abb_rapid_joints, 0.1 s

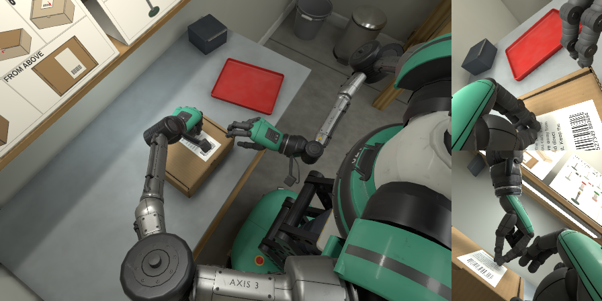R joints 39 44 -97 126 -56 -79 99, 381 -28 115, 73 14 -67, 65 13 75, 39, tips 15 20 124, 24 74 125, 6 74 125, -10 40 66, -21 39 60. L joints 88 34 -109 84 122 -33 -51, 502 14 94, 2 -10 -99, -19 98 -10, 0, tips 15 -44 123, 24 -50 125, 6 -49 125, -10 -43 56, -22 -42 51. Torso joints 315. Base. Camera 226 320 814, 20 -38 -90, -83 -55 5
T_ROB_R: MoveAbsJ [39.3,43.8,-97.4,125.9,-55.8,-78.7,98.8], vmax, fine, tool0;
T_ROB_R: g_MoveTo 39.3;
T_ROB_R: Set_thumb [14.6,19.8,123.9];
T_ROB_R: Set_index [24.0,74.1,125.1];
T_ROB_R: Set_middle [6.0,74.1,125.2];
T_ROB_R: Set_ring [-9.8,40.5,65.8];
T_ROB_R: Set_little [-21.0,38.9,59.6];
T_ROB_L: MoveAbsJ [87.6,33.7,-108.7,84.2,122.0,-33.3,-50.6], vmax, fine, tool0;
T_ROB_L: g_MoveTo 0.0;
T_ROB_L: Set_thumb [15.3,-43.8,123.0];
T_ROB_L: Set_index [23.5,-49.9,125.3];
T_ROB_L: Set_middle [6.1,-48.8,124.6];
T_ROB_L: Set_ring [-9.7,-42.7,56.2];
T_ROB_L: Set_little [-22.1,-42.2,50.8];
Set_torso [315.3];
Set_base [0.0,0.0,0.0];

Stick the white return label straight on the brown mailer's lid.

T_ROB_R: MoveAbsJ [42.3,55.5,-96.7,131.1,-50.9,-70.8,102.5], vmax, fine, tool0;
T_ROB_R: g_MoveTo 40.1;
T_ROB_R: Set_thumb [14.6,19.2,123.8];
T_ROB_R: Set_index [24.0,74.4,125.1];
T_ROB_R: Set_middle [6.0,74.5,125.2];
T_ROB_R: Set_little [-21.6,38.7,59.7];
T_ROB_L: MoveAbsJ [86.6,34.0,-109.1,84.6,121.7,-32.3,-50.9], vmax, fine, tool0;
T_ROB_L: Set_thumb [16.4,-57.6,117.4];
T_ROB_L: Set_index [21.5,-42.1,121.5];
T_ROB_L: Set_middle [5.5,-42.4,121.1];
T_ROB_L: Set_ring [-10.1,-42.3,56.9];
T_ROB_L: Set_little [-21.9,-42.3,50.6];
Set_base [-0.2,0.2,0.0];
